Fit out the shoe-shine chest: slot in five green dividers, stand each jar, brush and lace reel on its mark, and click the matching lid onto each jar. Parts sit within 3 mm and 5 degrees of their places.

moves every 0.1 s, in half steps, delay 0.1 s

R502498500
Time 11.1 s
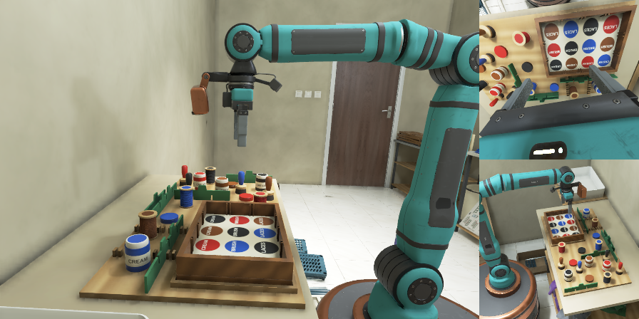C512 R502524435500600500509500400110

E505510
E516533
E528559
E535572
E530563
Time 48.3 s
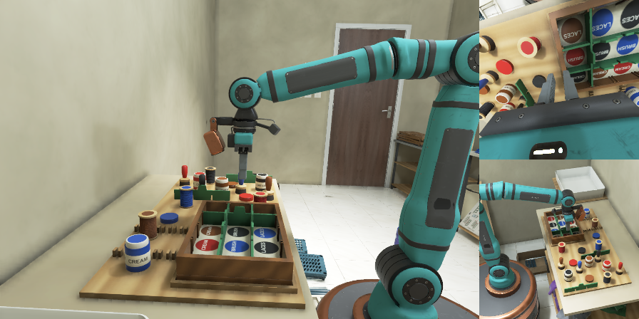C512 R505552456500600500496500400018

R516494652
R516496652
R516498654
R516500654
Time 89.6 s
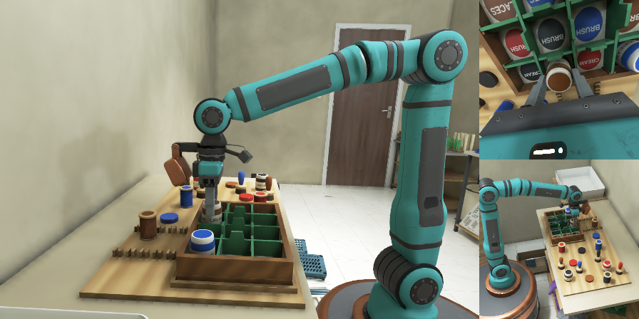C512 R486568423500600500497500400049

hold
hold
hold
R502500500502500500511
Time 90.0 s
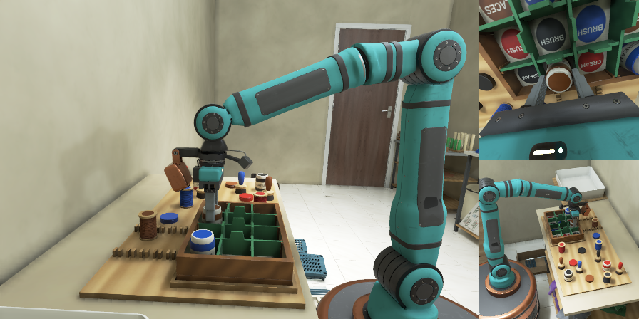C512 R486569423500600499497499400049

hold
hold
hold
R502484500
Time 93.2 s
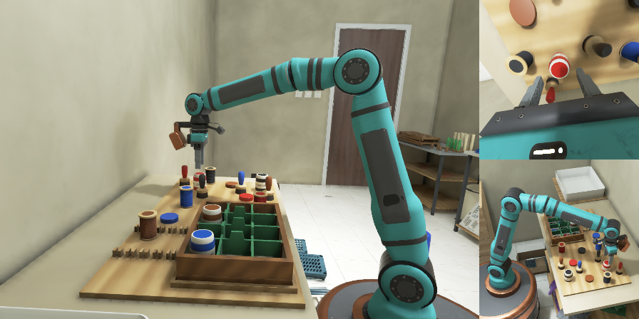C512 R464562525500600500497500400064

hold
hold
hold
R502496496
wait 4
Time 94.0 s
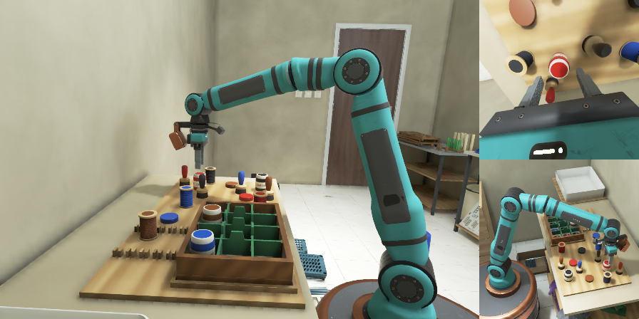C512 R464562525500600500497500400064

R502516500
R502536500
R502556500
R502562498
R502550498
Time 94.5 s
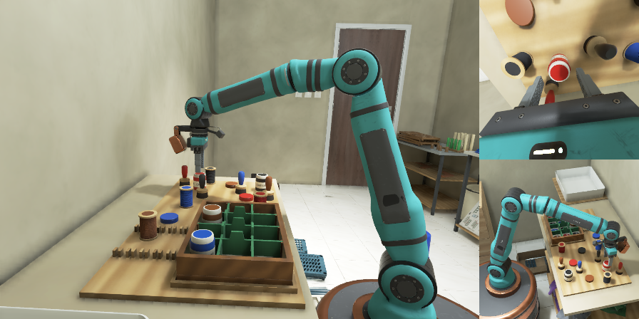C512 R464567525500600500497500400064

R502536498
hold
hold
hold
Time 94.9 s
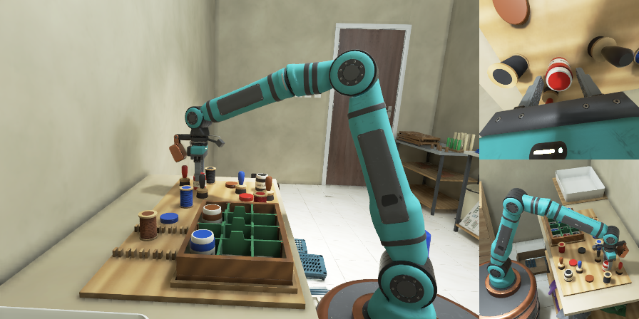C512 R464575525500600500497500400064

R502498498500500500479
hold
hold
hold
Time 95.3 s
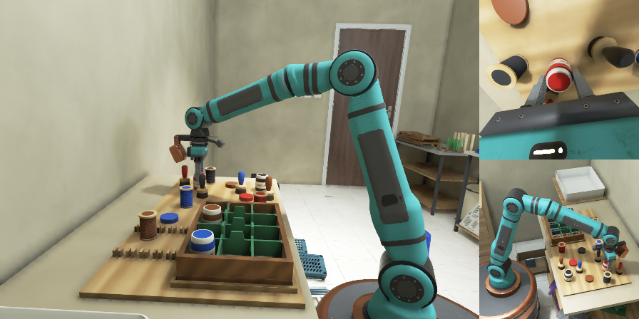C512 R464575525500600500497500400049

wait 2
R502472498
R502444496
R504406488
R507382476500500502500
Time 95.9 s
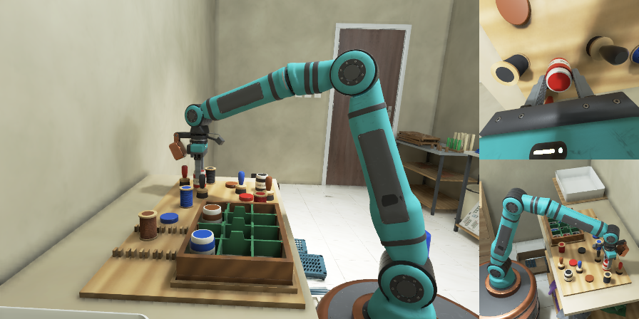C512 R464570525501600500497500400049

R511374454
R514378432
R517398407
R521416389
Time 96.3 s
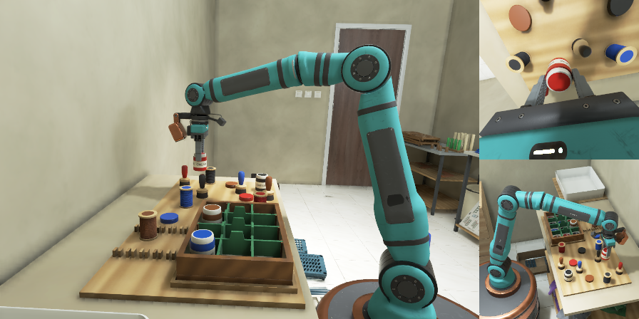C512 R466550516500600500497500400049

R524440375
R526460367
R528476361
R528488359
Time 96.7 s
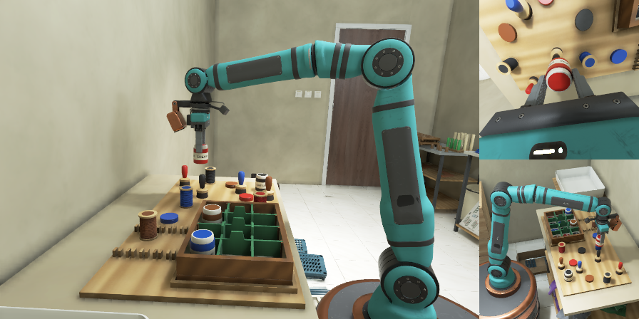C512 R469542498500600501497501400049

R528492357
R528496357
R528496357
R528498357
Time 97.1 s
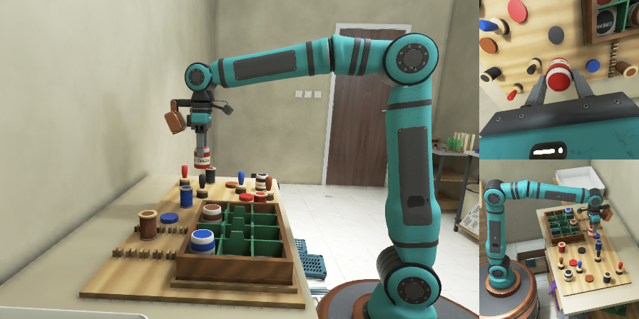C512 R473541476500600501497501400049

R528498359
R528498359
R528502359
R526504357
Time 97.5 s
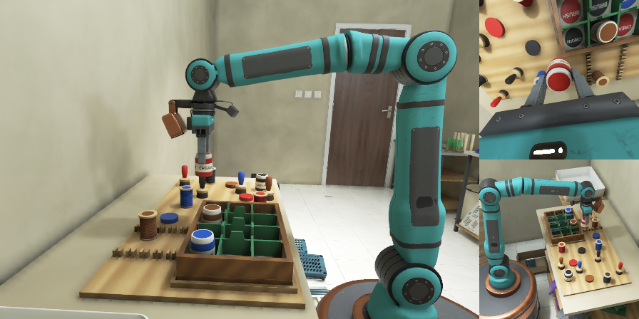C512 R478542450500600501497501400049

R526508357
R526512359
R526520361
R526528363
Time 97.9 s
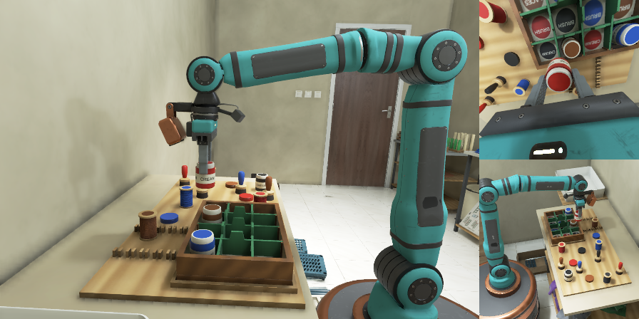C512 R481544428500600501497501400049

R526544369
R522556381
R517562411
R510558446
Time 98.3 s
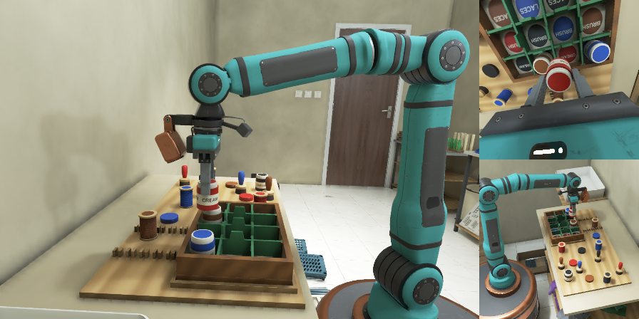C512 R485550410500600501497501400049

R505538476
R504520492
hold
hold
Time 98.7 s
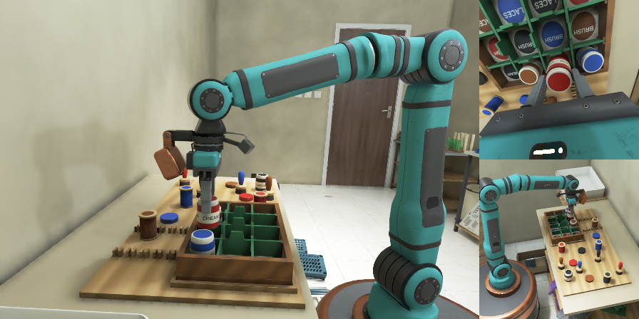C512 R486557405500600500497500400049

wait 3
R500498502
hold
hold
R500508502
R500520502
R500540502
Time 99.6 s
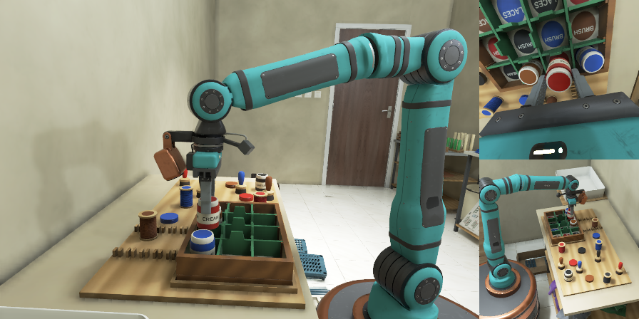C512 R485558405500600500497500400049

R500552502
R502552500
R502544500
R504530500
